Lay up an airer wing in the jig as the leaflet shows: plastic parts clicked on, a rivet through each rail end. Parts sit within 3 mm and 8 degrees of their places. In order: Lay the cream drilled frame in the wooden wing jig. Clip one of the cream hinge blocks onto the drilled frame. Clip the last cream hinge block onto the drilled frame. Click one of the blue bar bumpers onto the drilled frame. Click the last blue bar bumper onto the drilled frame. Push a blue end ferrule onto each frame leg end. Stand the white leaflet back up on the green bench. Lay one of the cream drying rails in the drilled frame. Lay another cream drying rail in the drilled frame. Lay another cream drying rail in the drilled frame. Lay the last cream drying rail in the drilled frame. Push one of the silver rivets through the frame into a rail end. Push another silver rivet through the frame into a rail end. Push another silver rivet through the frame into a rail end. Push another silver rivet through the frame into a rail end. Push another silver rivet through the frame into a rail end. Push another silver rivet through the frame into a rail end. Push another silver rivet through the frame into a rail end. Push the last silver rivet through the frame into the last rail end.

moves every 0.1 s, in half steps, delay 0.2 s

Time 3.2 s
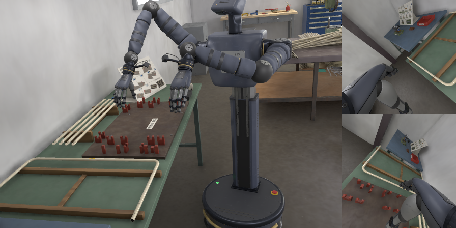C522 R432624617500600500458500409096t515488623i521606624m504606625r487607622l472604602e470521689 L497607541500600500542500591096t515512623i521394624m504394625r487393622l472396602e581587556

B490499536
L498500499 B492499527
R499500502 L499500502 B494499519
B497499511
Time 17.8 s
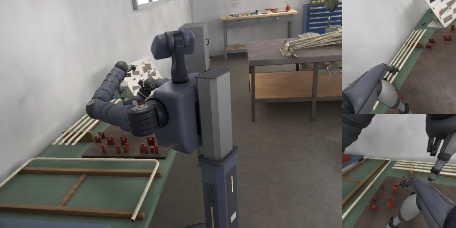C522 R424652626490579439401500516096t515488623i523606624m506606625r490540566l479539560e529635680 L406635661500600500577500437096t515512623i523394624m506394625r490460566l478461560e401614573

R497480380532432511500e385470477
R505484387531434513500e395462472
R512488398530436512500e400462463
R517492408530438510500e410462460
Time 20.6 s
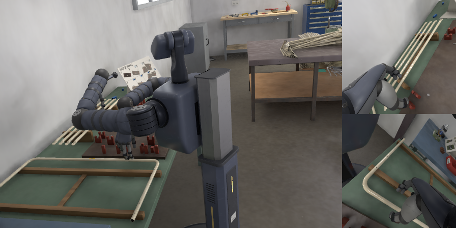C522 R434669565506597524479525405055t515512624i524580626m506583625r490540566l479539560e463617650 L379639646499600501579501438055t515488624i524420626m506417625r490460566l478461560e388619557

Rt500507500i500494500m501495500 L396516428501494503500t500493500i500506500m500505500
Rt500502500m500496500 L398516427t500498500m500504500
Rt500498500i500499500m500499500 L399518425501496503500t500501500i500501500m500501500e480506430
Rt500505499i500496499m500495499r500500499l500500499 L400516421501494503500t500496499i500503499m500504499r500500499e483502433
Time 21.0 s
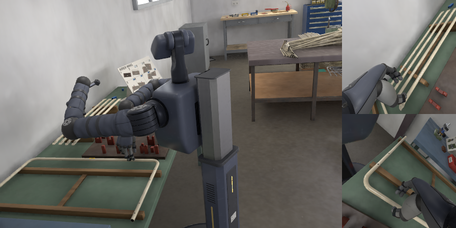C522 R434672565506597524479524405033t515523624i524570626m507571625r490540566l479539560e464620651 L354643629498600501580502441033t515477624i524430626m506429625r490460566l478461560e380623538

Rt500502500i500500499m500499500r499500500 L404516418501492503500t500498500i500500499m500501500r499500500e487504432
Rt500504499i500498499m500498499 L406516417501492503500t500496499i500503499m500502499r500500499
Rt500499500i500502500m500501500 L409518414501492504500t500492499i499504500m500504499r500500497l501499498
Rl501500500 L413518409502490505500t500501500i500499500m501499500r501500500l501500500
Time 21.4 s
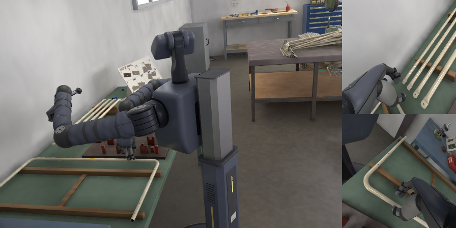C522 R434672565506597524479524405028t515525624i524568625m506568625r490540566l478539559e464620651 L336646614496600502583504444029t515475624i524432625m506431625r490460566l478461560e378623527

Rt500499501i500501501r501500500 L416518405502488505500t500503501i500497501r500500501
L422516401502488505500m500497501l500500501
L430518397502488505500e505500432
L436518391502486505500
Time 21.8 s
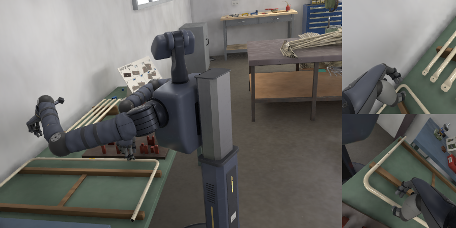C522 R434672565506597524479524405030t515524624i524569625m506569625r490540566l479539559e464620651 L317650595493600503587507450029t515475624i524431625m507431625r490460566l479461559e377625514

L444516387502484507500
L448516387504484508500
L451516386504484508500
L451518384504482508500
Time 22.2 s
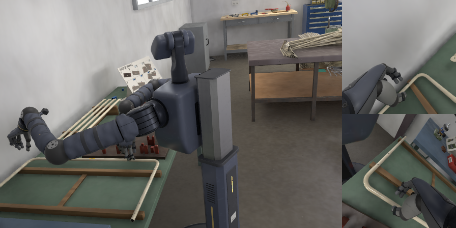C522 R434672565506597524479524405030t515524625i524569626m506569625r491540566l479539559e464620651 L303654571489599504591512460030t515476624i524430626m506430625r490460566l479461559e379626499

L451518386504482508500
L451526390502484507500e516494453
L454534401502486507500e515496463
L462552432502490505500
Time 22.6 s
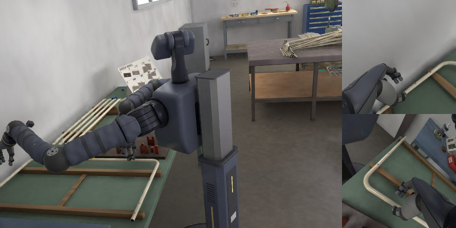C522 R434672565506597524479524405030t515524625i524569626m506569625r491540566l479539559e464620651 L292657547483598505594518472030t515476624i524430626m506430625r490460566l479461559e383626485

L472566465501494503500
L482560490
L490538499
R502500501 L497516501
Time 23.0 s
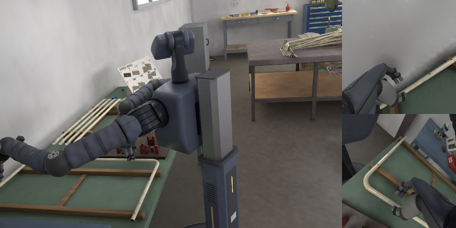C522 R434672565506597524479524405030t515524625i524569626m506569625r491540566l479539559e464620651 L285670534480598505595521478030t515476624i524430626m506430625r490460566l479461559e385629482

hold
L502500501
hold
R500502500 L499502502
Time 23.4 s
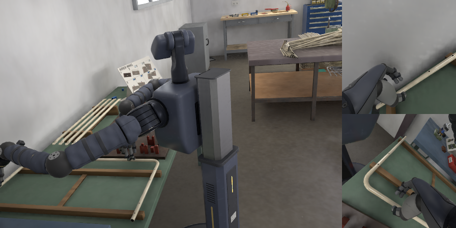C522 R434672565506597524479524405030t515524625i524569626m506569625r491540566l479539559e464620651 L284672534480598505595521478030t515476624i524430626m506430625r490460566l479461559e385630483

R501510503 L497508501
R500520506499500502500 L495518502
R501532511 L494530504
R501540511 L494536504
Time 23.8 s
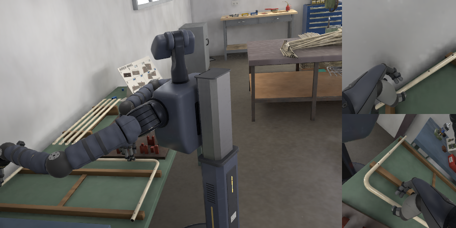C522 R434674566505597524479524405030t515524625i524569626m506569625r491540566l479539559e464620651 L284674534480598505595521478030t515476624i524430626m506430625r490460566l479461559e385630483

R501534509 L495532502
R502524507 L494522500
R501512503 L497512501
hold
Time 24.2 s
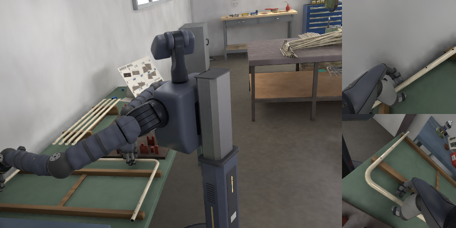C522 R434681568505597523479524405030t515524625i524569626m506569625r491540566l479539559e466625652 L282681535480598505595521478030t515476624i524430626m506430625r490460566l479461559e384633486

R500500500
hold
Rt500505500i500495500m500497501 Lt500495500i500505500m500504500
Rt500506500i500494500m500496501 Lt500494500i500506500m500505500
Rt500506500i500494500m500495500 Lt500494500i500506500m500505500
